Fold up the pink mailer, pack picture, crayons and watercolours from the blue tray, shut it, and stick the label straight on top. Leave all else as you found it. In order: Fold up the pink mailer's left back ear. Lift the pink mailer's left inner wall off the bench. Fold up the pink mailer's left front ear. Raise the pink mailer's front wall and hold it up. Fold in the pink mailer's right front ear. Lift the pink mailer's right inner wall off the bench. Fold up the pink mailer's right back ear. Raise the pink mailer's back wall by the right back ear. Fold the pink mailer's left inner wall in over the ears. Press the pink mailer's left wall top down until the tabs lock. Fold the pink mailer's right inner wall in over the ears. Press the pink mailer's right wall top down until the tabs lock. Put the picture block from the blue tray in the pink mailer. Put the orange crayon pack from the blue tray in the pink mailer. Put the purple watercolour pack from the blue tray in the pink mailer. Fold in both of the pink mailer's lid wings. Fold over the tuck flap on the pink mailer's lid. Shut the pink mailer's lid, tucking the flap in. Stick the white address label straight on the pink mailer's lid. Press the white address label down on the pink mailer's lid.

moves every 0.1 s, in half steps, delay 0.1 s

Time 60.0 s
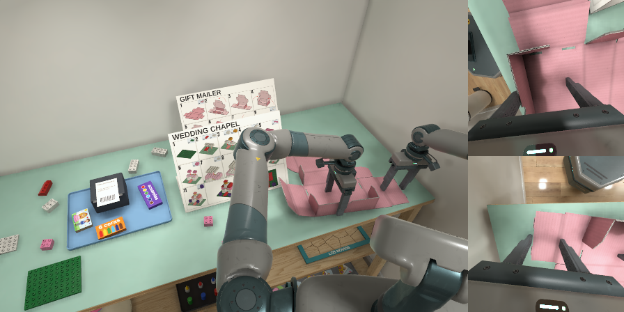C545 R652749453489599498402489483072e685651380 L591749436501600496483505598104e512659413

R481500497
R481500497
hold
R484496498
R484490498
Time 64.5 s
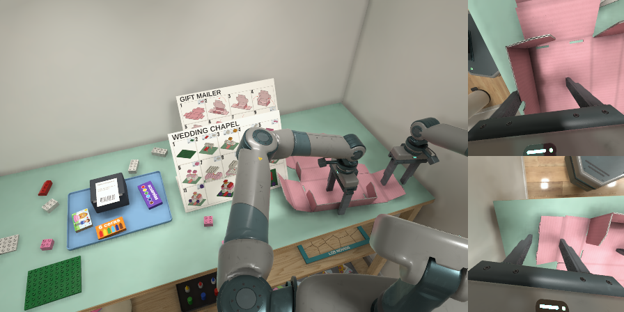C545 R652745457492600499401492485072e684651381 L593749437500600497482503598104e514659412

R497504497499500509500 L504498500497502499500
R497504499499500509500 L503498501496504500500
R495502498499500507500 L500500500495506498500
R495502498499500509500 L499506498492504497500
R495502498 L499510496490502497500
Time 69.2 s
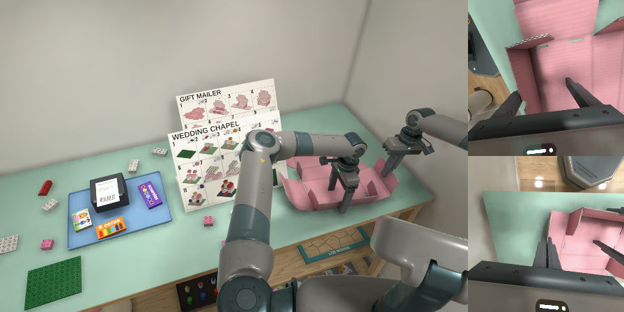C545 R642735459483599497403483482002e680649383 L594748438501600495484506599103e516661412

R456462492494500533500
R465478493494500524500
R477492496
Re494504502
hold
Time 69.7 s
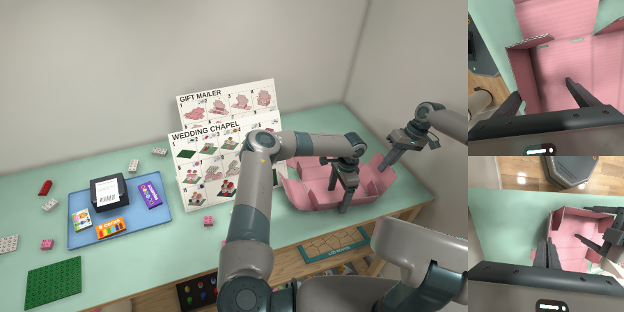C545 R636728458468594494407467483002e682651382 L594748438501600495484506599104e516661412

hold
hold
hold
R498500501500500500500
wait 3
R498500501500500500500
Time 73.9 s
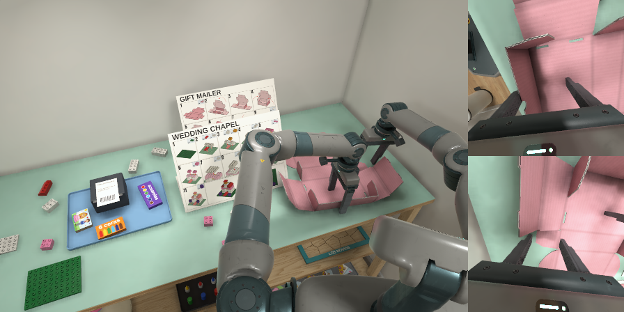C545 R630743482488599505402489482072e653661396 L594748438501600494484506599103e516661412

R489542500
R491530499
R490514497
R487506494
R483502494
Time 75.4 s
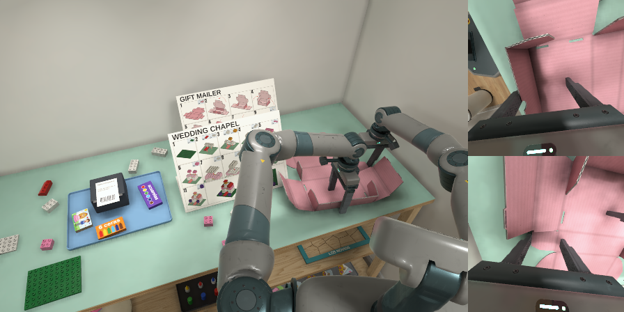C545 R627746482489599505402490481074e651663396 L594748438501600494484506599103e516661412

R474464493497500519500
R468462491496500521500
R464464491496500521500
R457466489496500521500
R452470489497500519500
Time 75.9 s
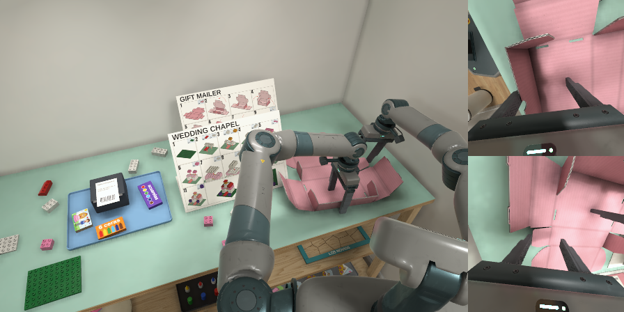C545 R624738481479598503404480482074e652661396 L594748438501600494484506599104e516661412

R445478487
R441486487497500510500
R438496486
R436506485e485500506
R434518486497500503500e478500504
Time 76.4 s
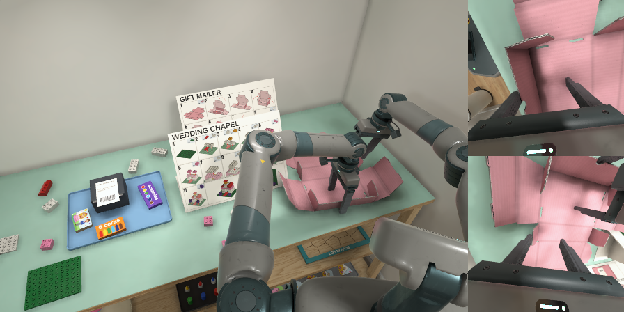C545 R615731480475597503405476482073e652657396 L594748438501600495484506599104e516661412

R434528486499500498500
R438542486500500496500
R445552487500500494500
R458558491501500493500
R462550491501500493500
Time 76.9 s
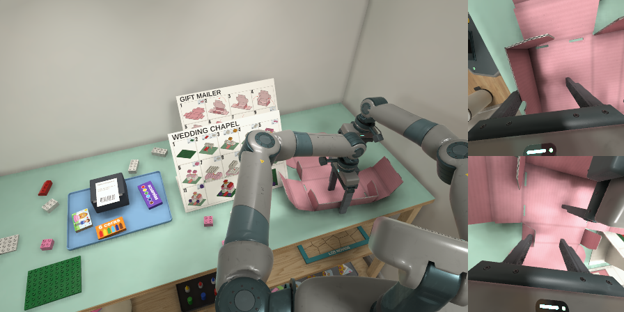C545 R602736477479598502404480482072e647655397 L594748438501600494484506599104e517661412

R467538492503500490500
R475540493503500490500
R483538496503498490500
R490534497503500490500
R495522498501500493500
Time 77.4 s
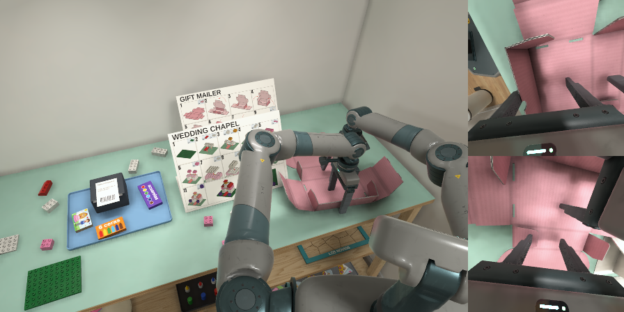C545 R597745476486599504403487482072e642659398 L594748438501600494484506599103e516660412

R500508500
R509488501501500502500
R520470503498500505500
R535452506496500501500e507482495
R546446507497500497500e498480501
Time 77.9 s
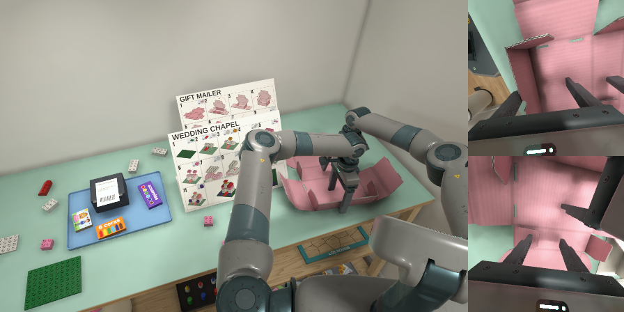C545 R598743476487599504402488482072e642658398 L594748438501600494484506599103e517660412

R556454510496500491500e489484500
R565466513497500488500e488494503
R572486512497500488500e487506505
R572506514497498488500
R561530517497500486500
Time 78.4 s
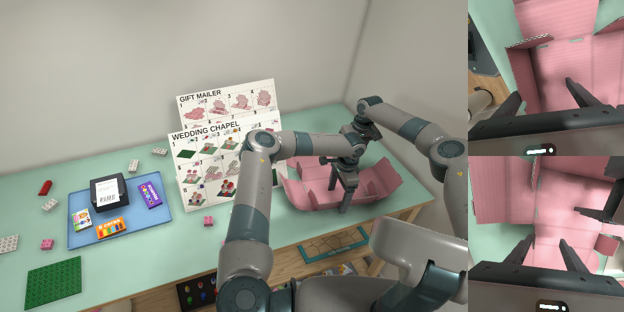C545 R611736479493600502402494482072e642655398 L594748438501600494484506599103e516661412

R543550517497500486500
R524550512
R510538504
hold
hold
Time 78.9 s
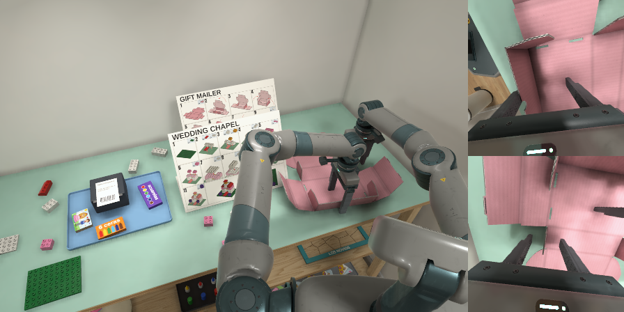C545 R619744482500600500402500482072e635664399 L594748438501600494484506599103e516661412

R499502498
hold
hold
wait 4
R500500496
hold
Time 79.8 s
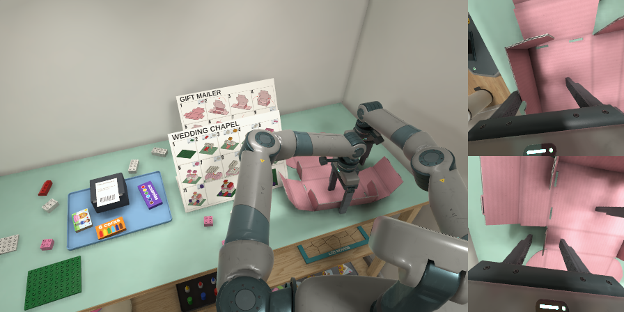C545 R619745482500600500402500482072e635664399 L594748438501600494484506599103e516661412

hold
hold
R499498498500500500460
R499498498500500500460
R499500496500500500460
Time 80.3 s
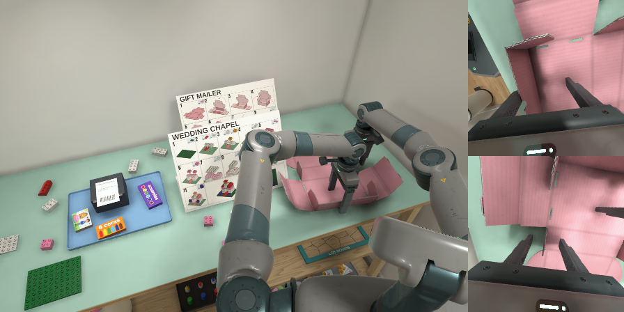C545 R619745482500600500402500482055e635664399 L594748438501600494484506599103e516661412

R500500496500500500468
hold
hold
hold
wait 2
L499510496
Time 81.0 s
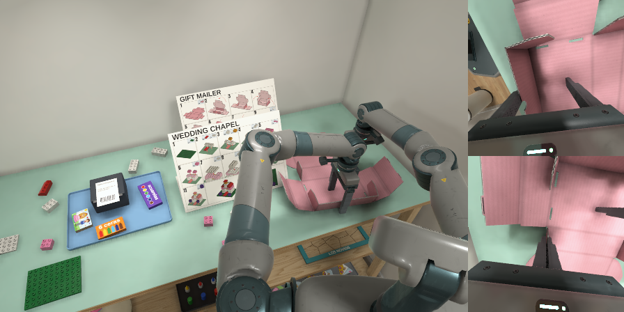C545 R619745482500600500402500481002e636664399 L594748438501600494484506599103e516661412

L500504496
L500496496
L500490496493502499500
R500500494
R500500489 L500492494
R501500482 L500496494497498499500
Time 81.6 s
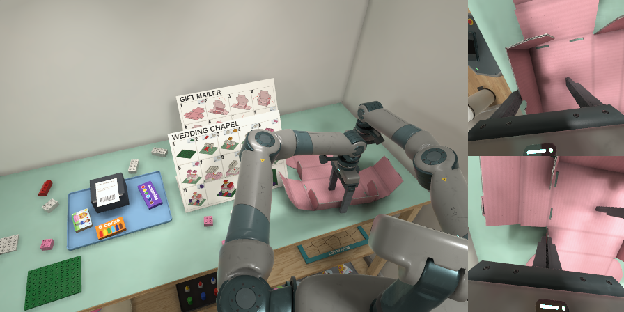C545 R619745482500600500402500481002e636663399 L594747438501600492485508599104e516661412

R504500477 L501496493
R507500474 L503498492500496500500
R507500474 L504498494500496500500
R507500474 L504500494
R505500474 L502500495500496500500
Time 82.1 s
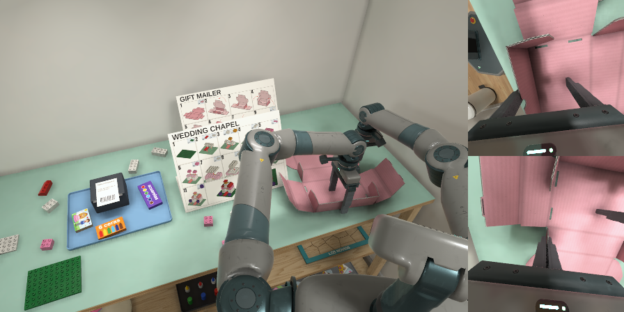C545 R620745479500600501402500482002e644659398 L595747436502600491483509598104e516661412

R503500480
R500500485 L500500496
L499504498
R499500492 L499508498
L499512498
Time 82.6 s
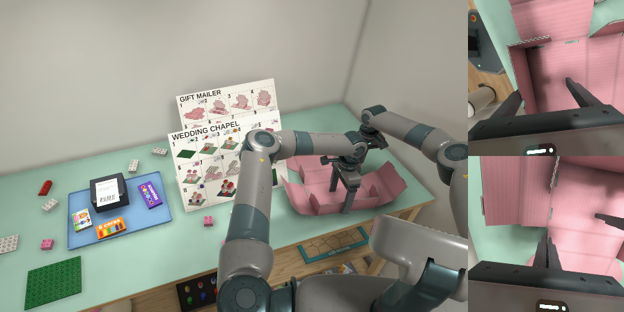C545 R621745476500600501402500482002e648657397 L595747436502600491482509598104e516661412

L499514498
L499518498
L499520498
hold
hold
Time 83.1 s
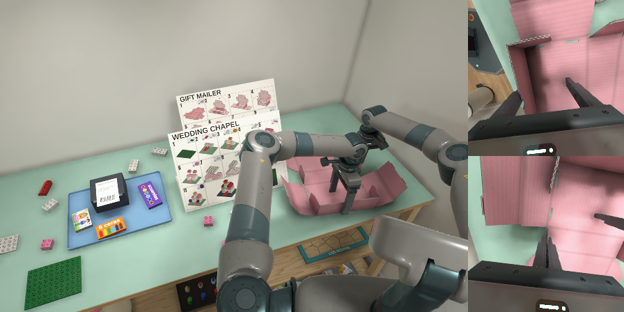C545 R621745476500600501402500482002e648657397 L595748436502600493481508598104e517661412

hold
R499498496500500500500 L499518498494500496500
R499496496505500502500 L499518498494500491500
R500492496515500505500e543470485 L499516496496500489500
R500490494526500505500 L497516497497502486500
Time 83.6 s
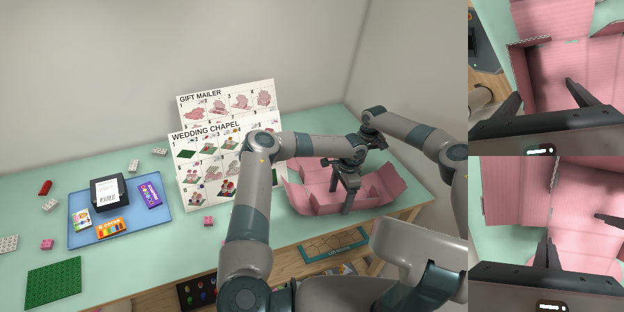C545 R621745476500600503402501482002e649657396 L595748436503600494481507598103e516661412

R501486491535500507500 L499516496495502487500
R504486488542500507500e595454457 L499516496494502485500
R505484485549500508500e605472451 L499516496495502487500
R504484483552500511500e608494448
R504484483554498511500e600508449 L497518497493502494500
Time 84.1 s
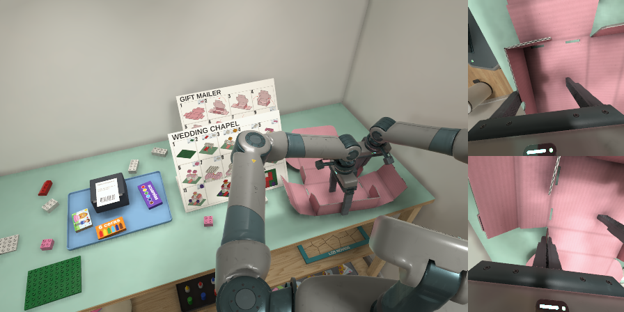C545 R621743474496595530401501483002e668646389 L595748436511599496482506598104e510662413

R501486482550498512500e585518455
R501488480549498510500e584548456
R499488481547498509500e582582456
R499490481547498509500
R500490483542496509500
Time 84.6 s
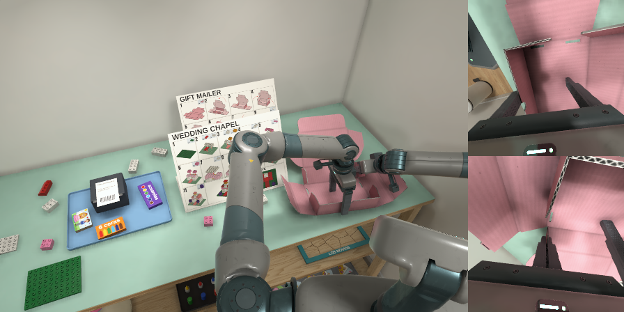C545 R622740471490576565401501484002e688653378 L595748436513599496483506598104e508662413

R498490486533496508500
hold
hold
hold
hold
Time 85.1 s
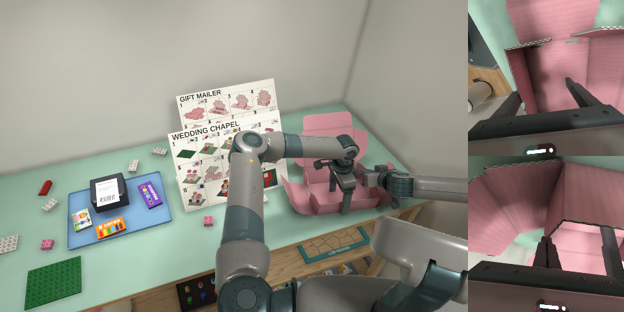C545 R622740469486559579402500483002e697667372 L595748436513599496483506598104e508662413

R497498499500500500500
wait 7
R498500501500500500540
R498500501500500500540
R498500501500500500540
R501498502500500500540
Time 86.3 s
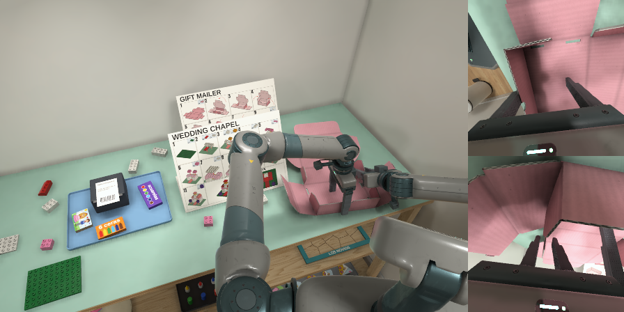C545 R622740469486559579402500483042e697667372 L595748436513599496482506598104e508662413

R501498502500500500540
R500498500500500500540
R498498501500500500540
R498500501500500500538
hold
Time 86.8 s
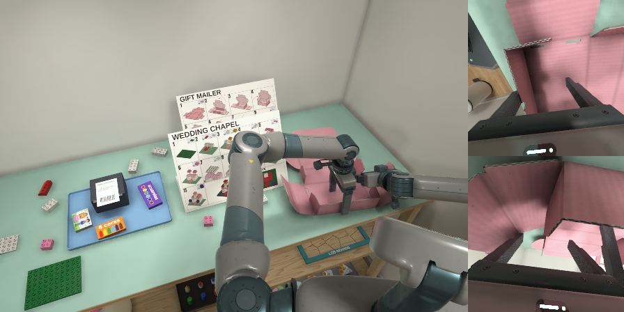C545 R622740469486559579402499483128e697667372 L595748436513599496482506598104e508662413

hold
hold
R500488489495488493500
R502470473487472484500
R502460467480458478500e502380488
R501466470477452475500
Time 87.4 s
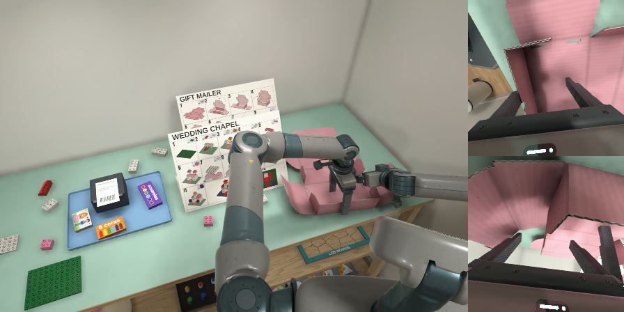C545 R622738467483562577403502477127e698663371 L595748436513599496482506598104e508662413

R502476478475450476500
R501480487476454477500
R503480492479462480500
R503480497484468483500e431402517
R504482499487472484500e459450510
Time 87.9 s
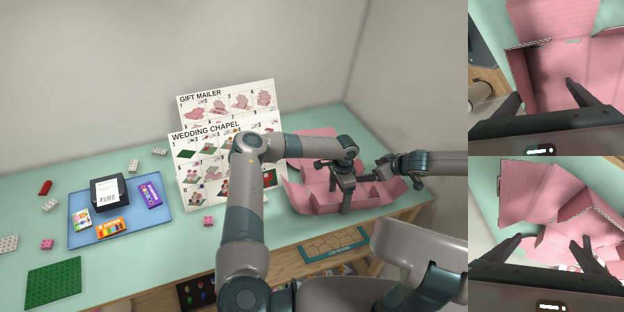C545 R623733462471577557418511444127e690634372 L595748436513599496482506598104e508662413

R501486497487472484500e491498506
R500488494484470483500e515538505
R498484494478460478500e522570513
R500478494472448474500e510582524
R499472496468438468500e471560542
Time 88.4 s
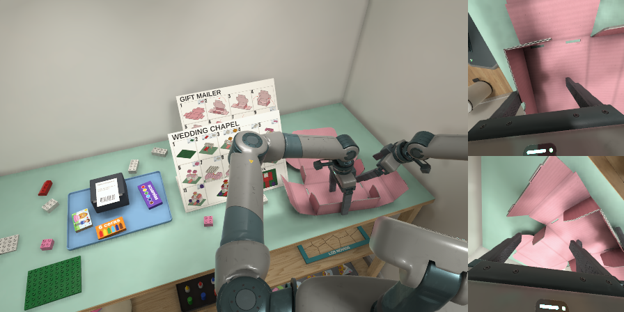C545 R623729462471586542434514426127e688633373 L595748436513599496482506598104e508662413

R499468498464430465500e430538561
R496474506464424463500e389524577
R493486516463422461500e355524584
R493506520465426462500
R493524525468432463500
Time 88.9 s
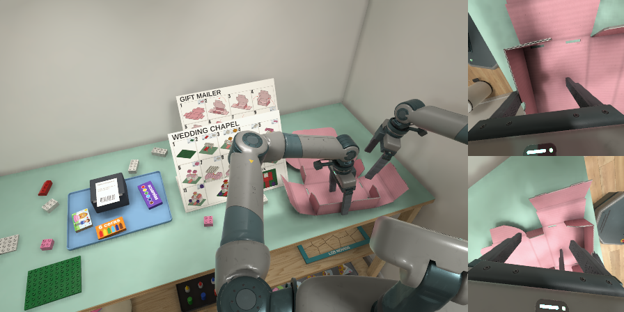C545 R624724463482598505482502402127e673642385 L595748436513599496482506598104e508662413

R493540520475448471500
R495558515485468480500
R501558502
R506544487
R507520475
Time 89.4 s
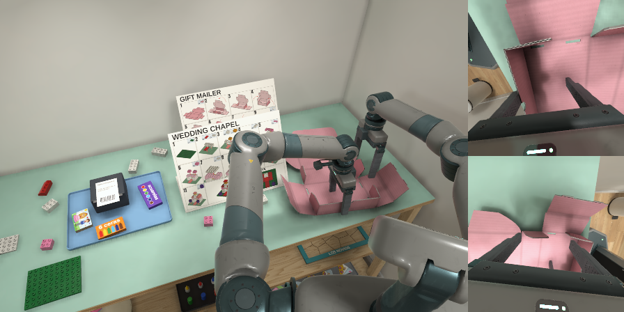C545 R622732467502599485516485402127e648653396 L595748436513599496482506598104e508662413

R505500470e534482488
R504488468e532474487
R504482468e529474486
R506482465e529478486
R507484463e529480486
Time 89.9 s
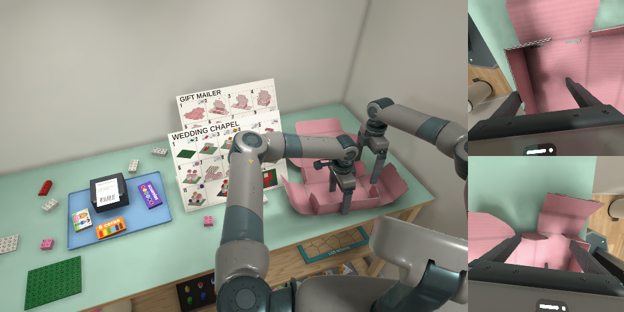C545 R623733461503599487516487402128e655648394 L595748436513599496482506598104e508662413

R506486461
R507488458
R506492457
R508494456
R506500457
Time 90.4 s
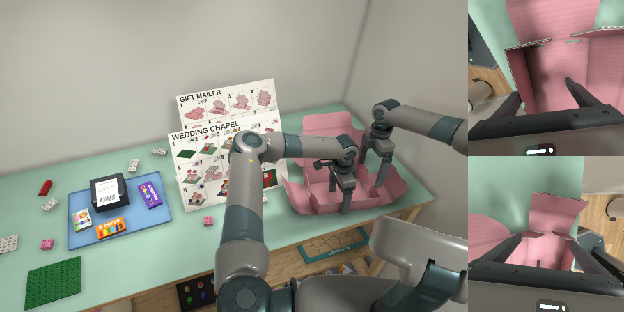C545 R625730454502599487516487402128e663643390 L595748436513599496482506598104e508662413

R507504458
R507508458e524494486
R508512460e523496487
R506514465e516500491
R504510473e511504496
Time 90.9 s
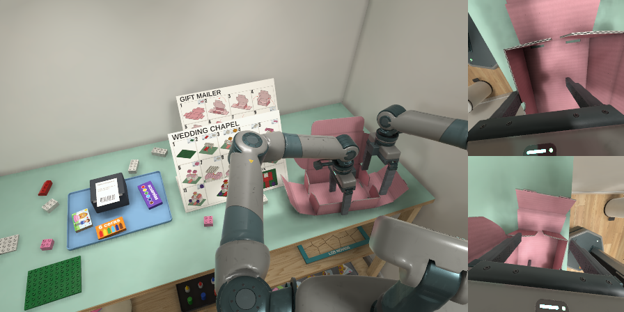C545 R626730445502599488516487402128e670640386 L595748436513599496482506598104e508662413

R503512481503500501500e514498492
R503516490516500502500e528496484
R500520496527500504500e543492474
R501522497533500506500e550494469
R499518498528500506500
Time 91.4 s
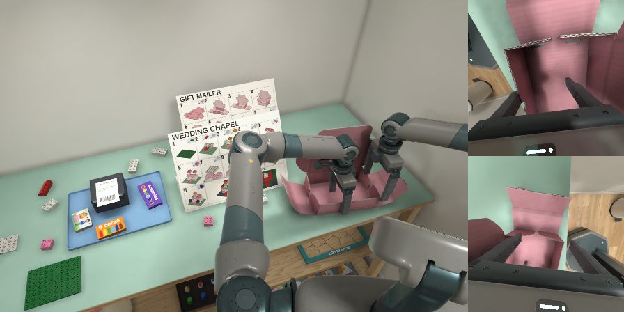C545 R627733442501600496516496401128e677638382 L595748436513599496482506598104e508662413

hold
hold
hold
hold
R499502509498500501473
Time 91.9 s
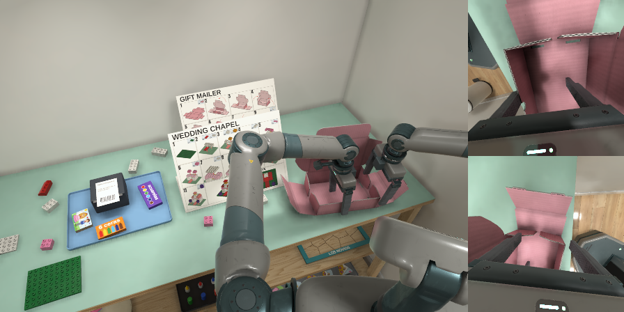C545 R627735442499600509516509402128e682637378 L595748436513599496482506598104e508662413

R500502517
R502506516
R502510510
R501518502
R502522499
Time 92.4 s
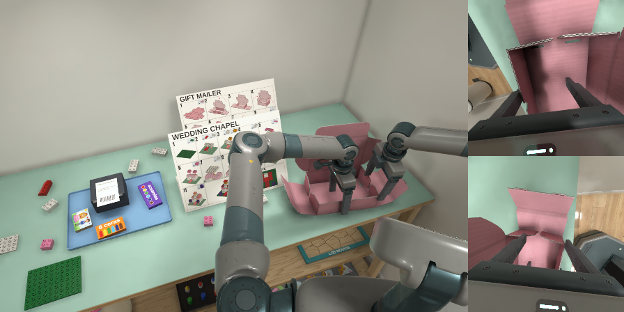C545 R627735443498600509516509402102e682638379 L595748436513599496483506598104e508663413

R503526497
R503528497497500499500
R502528499
hold
hold
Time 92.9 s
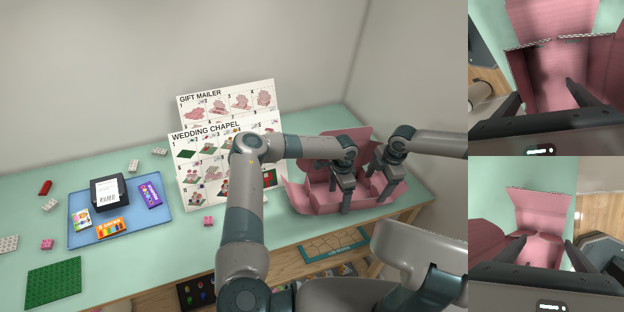C545 R627736442498599511516511402100e683638378 L595748436513599496483506598104e508663413

hold
L498470494
L496424495493498499500
L497382499492486497500e488434496
L493368499495472498500
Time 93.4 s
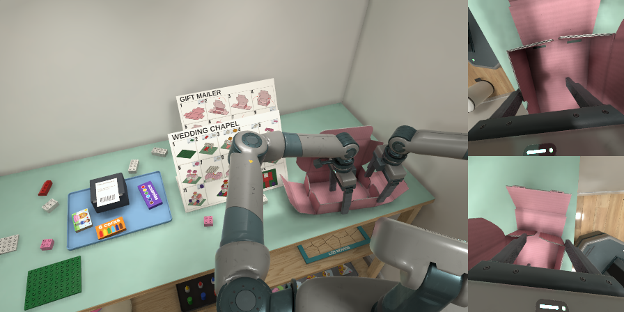C545 R627736443498599512517512402101e683638378 L595744436513599494483508598104e508661413

L475384497493450499500
L453408495492434497500
L422442493490424497500
L401468490492420497500e391464481
L392484489490418497500e384470475
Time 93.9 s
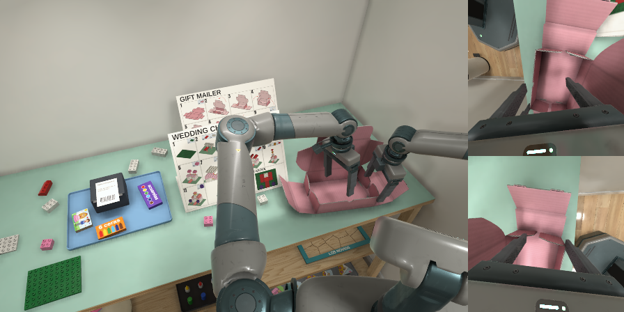C545 R627736443498599512517512402101e683638378 L588721435517598496449513585104e497647411

L390490488492418497500e385476471
L390496488490418497500e387480466
L387502487490418497500e392482462
L389510486490418497500
L391518486490420497500
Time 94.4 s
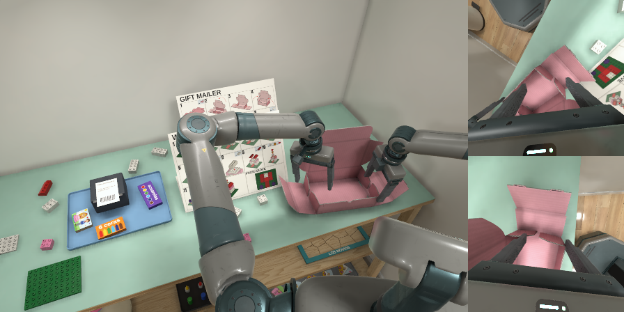C545 R627736443498599512517513402101e683638378 L565719433521598502410518539104e472640404

L391526486492422497500
L391530486493430499500
L381534483496452500500e403516446
L381534483e403520442
L413526488
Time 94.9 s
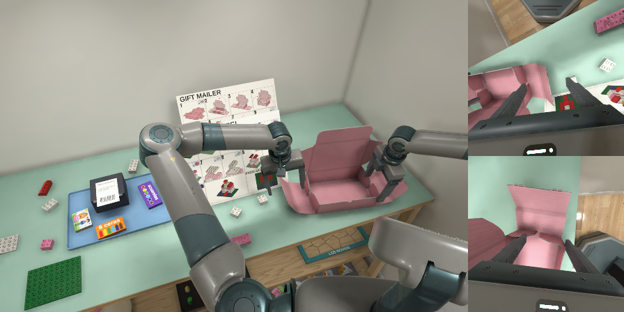C545 R627736443498599512517513402101e683638378 L541724430520598508403521486104e450641394

L454514493
L488504498498500501500
hold
hold
hold
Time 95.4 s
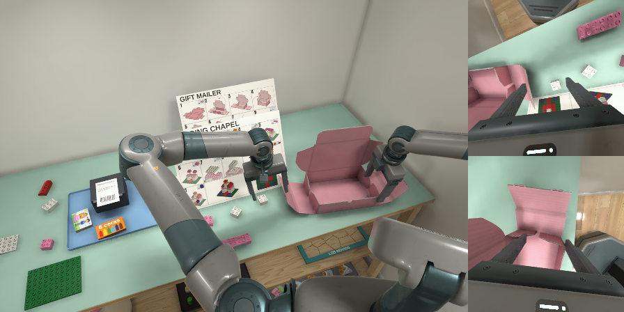C545 R627736443498599512516513402101e683638378 L530728428520598508404521483104e441644388

hold
hold
L502500499
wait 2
L503530503501502497460
L506560504500502494460
L514578507499502492460
L528572510499500492500
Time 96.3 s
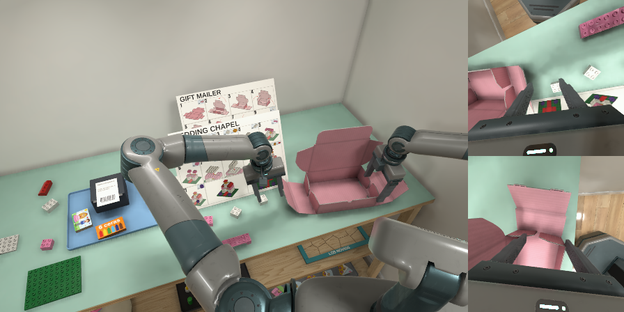C545 R627736443498599512517513402101e683639378 L530734428522597508404523484060e441646389

L553550513
L570524513e558506542
L569490511504500505500
L558466509507498512500
L549454508513498521500
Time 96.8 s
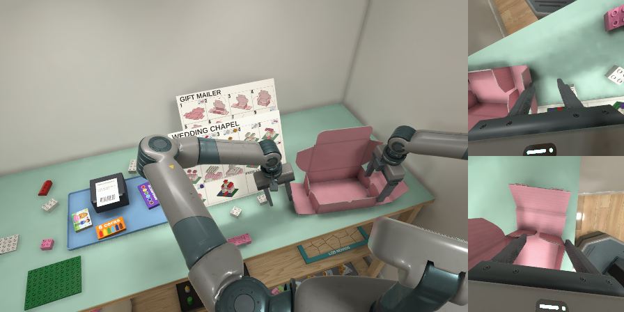C545 R627736443498599512517512402101e683638378 L541740431523597508404524483058e449651395

L553452509519496527500
L558458509525496531500
L559464508526496528500
L564476509523498521500
L566484510522498511500e591472522
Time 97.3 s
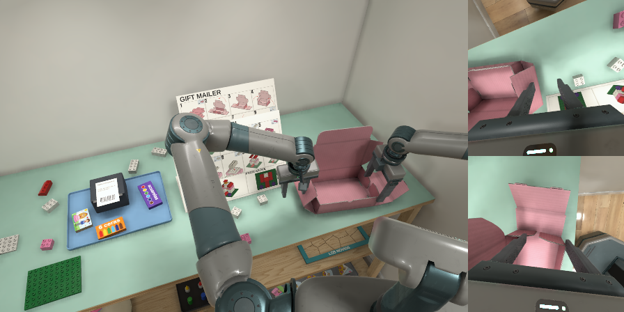C545 R627736443498599512516512402101e683638378 L552731433504597523402508483060e469639403

L565496511514500497500e558494516
L562502510506500483500e523514510
L557512507495502472500e488536507
L551520508491504467500
L542528507491504471500
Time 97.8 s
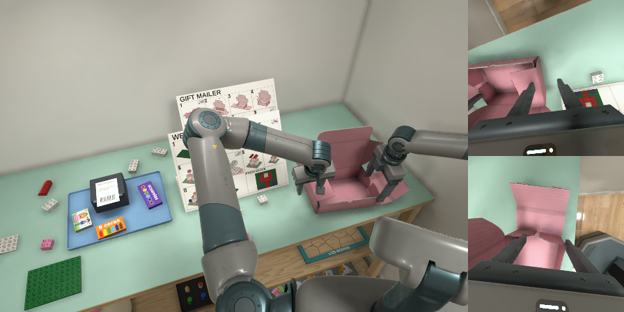C545 R627736443498599512516513402101e683638378 L566730435511595530403516483060e480638406

L535532506494504481500
L523534504500500500500
L509534501506498519500
L500530500512498534500
L497522499514498540500
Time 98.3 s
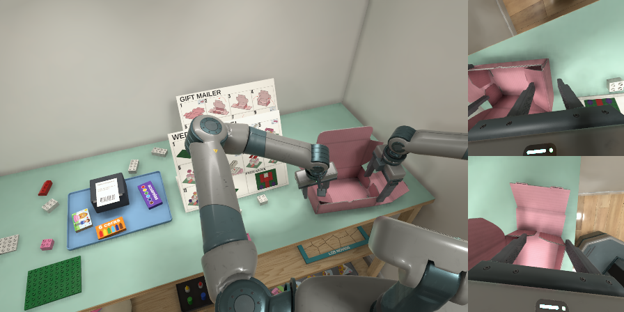C545 R627736443498599512516513402101e683638378 L571737436515595528403520483060e480645408

L497512499510498530500
L496506500e545488504
hold
hold
hold
